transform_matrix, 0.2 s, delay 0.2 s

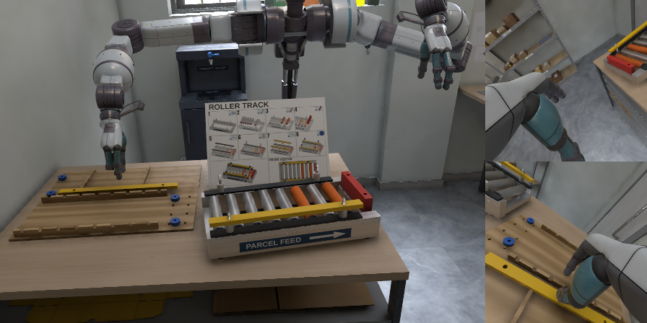R 601 -658 949, 3 1 -100, 100 1 3, 16, tips 22 32 153, 23 83 155, 9 54 93. L 524 378 1180, 0 0 -100, -100 0 0, 119, tips 21 14 152, 30 -130 154, 6 -130 154. Base. Camera 1812 -271 1512, -91 1 -42, 4 100 -5
right matrix: -0.008 0.999 0.034 0.601 1.000 0.008 0.007 -0.658 0.006 0.034 -0.999 0.949; gripper: 0.016; thumb: 0.022 0.032 0.153; index: 0.023 0.083 0.155; middle: 0.009 0.054 0.093
left matrix: 0.000 -1.000 0.001 0.524 -1.000 0.000 -0.002 0.378 0.002 -0.001 -1.000 1.180; gripper: 0.119; thumb: 0.021 0.014 0.152; index: 0.030 -0.130 0.154; middle: 0.006 -0.130 0.154
base: 0.000 0.000 0.000

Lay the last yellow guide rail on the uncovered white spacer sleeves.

right matrix: 0.002 0.999 0.032 0.589 1.000 -0.002 0.005 -0.677 0.005 0.032 -0.999 0.922; gripper: 0.017; middle: 0.009 0.055 0.092
left matrix: 0.000 -1.000 0.000 0.524 -1.000 0.000 0.000 0.378 0.000 0.000 -1.000 1.180
